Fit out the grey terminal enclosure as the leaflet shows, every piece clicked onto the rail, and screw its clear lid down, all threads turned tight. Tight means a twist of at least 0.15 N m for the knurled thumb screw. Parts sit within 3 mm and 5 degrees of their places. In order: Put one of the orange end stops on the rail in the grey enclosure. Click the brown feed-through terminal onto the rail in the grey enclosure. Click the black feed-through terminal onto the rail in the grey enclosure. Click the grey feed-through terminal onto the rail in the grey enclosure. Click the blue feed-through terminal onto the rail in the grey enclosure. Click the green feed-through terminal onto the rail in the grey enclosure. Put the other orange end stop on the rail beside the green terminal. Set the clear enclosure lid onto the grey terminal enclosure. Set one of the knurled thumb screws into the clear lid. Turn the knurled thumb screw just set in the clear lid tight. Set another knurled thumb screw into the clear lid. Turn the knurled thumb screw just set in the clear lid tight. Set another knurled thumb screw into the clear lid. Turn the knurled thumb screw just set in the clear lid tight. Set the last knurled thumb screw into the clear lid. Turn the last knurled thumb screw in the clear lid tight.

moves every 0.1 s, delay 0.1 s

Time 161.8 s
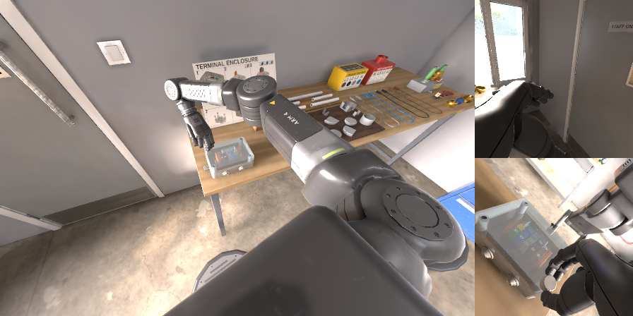C551 R470616361500600500560500420021t515526624i524563625m506561625r490540566l478539559e514555339 L367526234468566568594533512096t515512623i521394624m504394625r487393622l472396602e412537133 E468550

R501500501500518500500t501508499i499498499m500498499r500500499l501500499e507499503
R501500502500531500500t501513497i499496498m500496497r500500497l501500497
R500500501500545500500t502515496i499494498m500493497
R501500501500553500500r500500497e544501513
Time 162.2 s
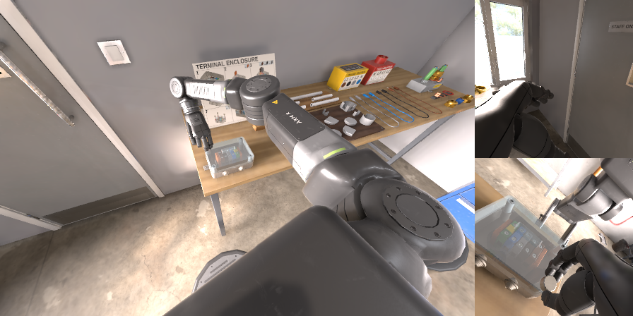C551 R470616361500600500538500408018t514528624i524562625m506560625r490540565l479539558e518555341 L367526234468566568594533512096t515512623i521394624m504394625r487393622l472396602e412537133 E468550

R501499501500556500500t503514496i499492498m500492497r500500497l501501497
R501499501500556500500
R501500500500556501500t503513497m499492497r500500497e562497505
R502500500500555501500r500500497l500500498
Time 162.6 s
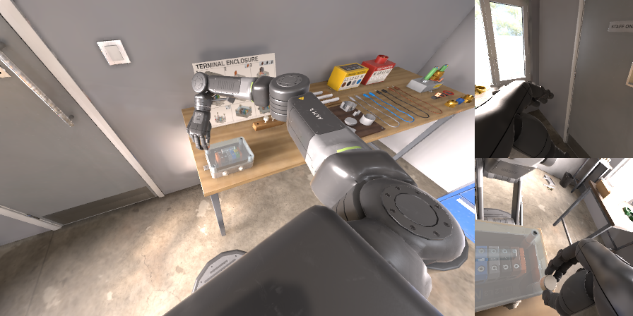C551 R469616361501600500463501407017t514529624i524561625m507560625r490540561l479540555e537555345 L367526234468566568594533512096t515512623i521394624m504394625r487393622l472396602e412537133 E468550

R502500500500556501500e556488497
R502500501500553501500t504514496m500493497r500501497l500500498
R502500500500549500500e532478495
R502500500500542500500
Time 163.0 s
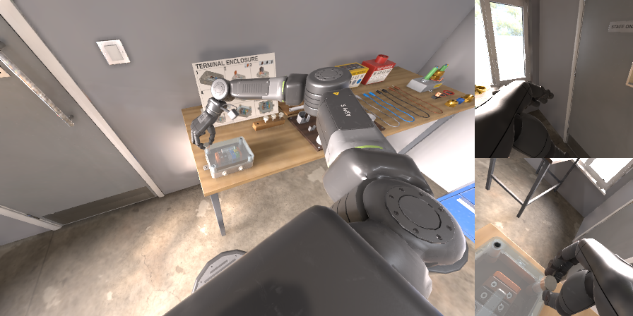C551 R469616361500600500408500460017t513528624i524561625m506559625r490540558l479540553e559551344 L367526234468566568594533512096t515512623i521394624m504394625r487393622l472396602e412537133 E468550

R501500499500537500500r500501499l500501499
R502500499501532500500
R502500499501529500500e500483498
R501500499500527500500t504514497r499501499l500501499e502495499
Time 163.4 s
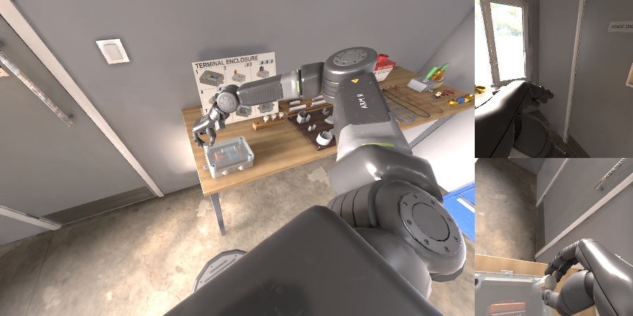C551 R469616361500600500401500514017t514529624i524561625m506560625r490542557l479541551e564540342 L367525233468566568594533512096t515512623i521394624m504394625r487393622l472396602e412537133 E468550

R501500499500528500500e502503500
R501500499500532499500
R501500499501538499500
R501500499501544499500
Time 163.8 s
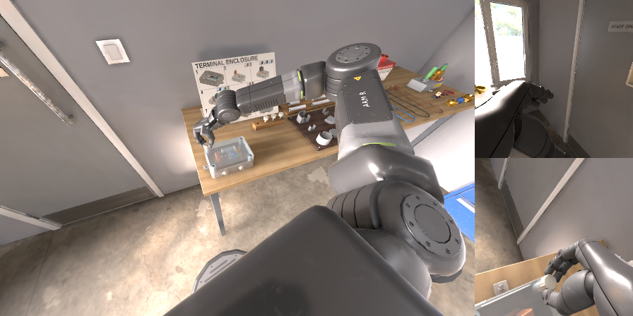C551 R470616361500600499415500553017t514529624i524562625m506560625r490542556l478542551e564539342 L367525233468566568594533512096t515512623i521394624m504394625r487393622l472396602e411537133 E468550

R501500499501550500500
R500500499501554500500e459505506
R500500499501555499500
R500499499501540499500e462502502
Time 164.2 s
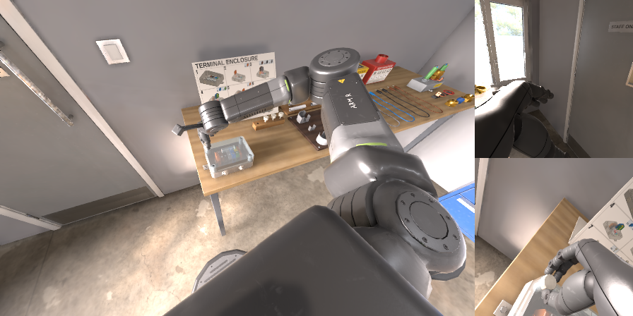C551 R470616361499600499467500595017t514529624i524562625m506560625r490542556l478542551e554542345 L367526234468566568594533512096t515512623i521394624m504394625r487393622l472396602e411537133 E468550

R500499499500518499500
Rt505513496r500501500
R500499500
hold
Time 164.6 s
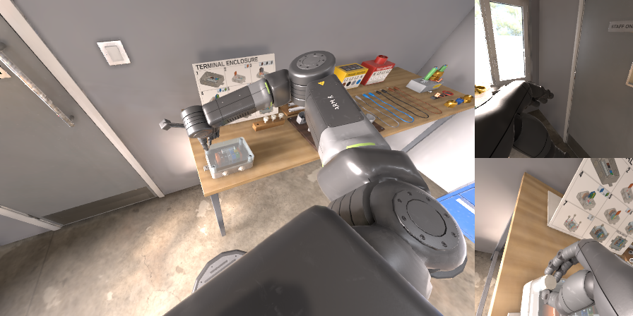C551 R470617361500600499503501600017t515529624i524562625m506560625r490542556l478542551e545544345 L367526234468566568594533512096t515512623i521394624m504394625r487393622l472396602e412537133 E468550

R499499500501505500500t504518495i497489497m499491496
R499499500500520500500t504523492i497487495m499489494
R499499500500530500500e473503499
R499499500500529499500t503524492i498485495m500488495
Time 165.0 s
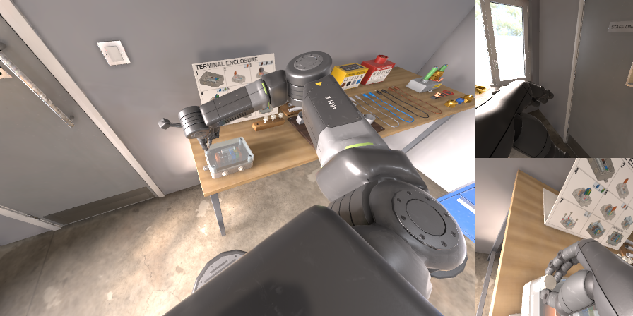C551 R470617361499600500514500599016t516529624i524562626m506559625r490543556l478542550e541545345 L367526234468566568594533512096t515512623i521394624m504394625r487393622l472396602e412537133 E468550

R499499500500520499500
R499499500500510500500
hold
hold
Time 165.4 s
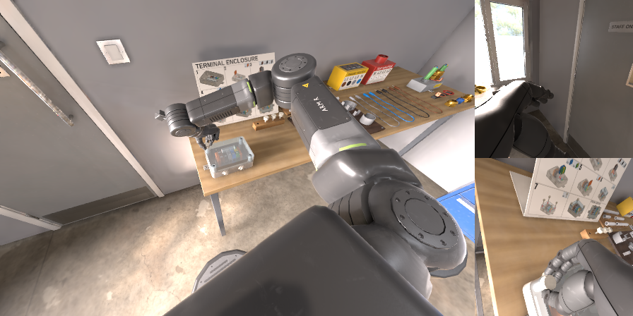C551 R470616361500600500543500590016t515529624i525561626m506559625r490543556l478542550e534545345 L367525233468566568594533512096t515512623i521394624m504394625r487393622l472396602e412537133 E468550

hold
R499499500500516500500
R500499500500531500500
R499499500500531500500e478506496
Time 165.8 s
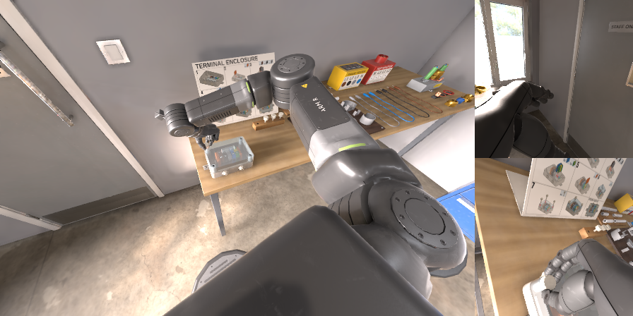C551 R470616361500600500551500586016t515529624i525561626m506559626r490543556l478542550e532546344 L367525234468566568594533512096t515512623i521394624m504394625r487393622l472396602e411537133 E468550

R499499500500522500500e483498496
R500499500500511500500
R500499500500504500500t508524492m499487494
hold
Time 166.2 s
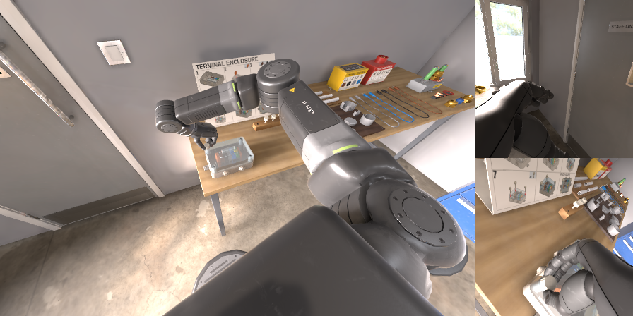C551 R470617361500600500576500565016t512529624i525560626m507560626r490543556l478542550e526547343 L367526234468566568594533512096t515512623i521394624m504394625r487393622l472396602e412537133 E468550

hold
R500499500499512500500e489494497
R500499500499523500500e481488494
R500499500500526500500e482491494
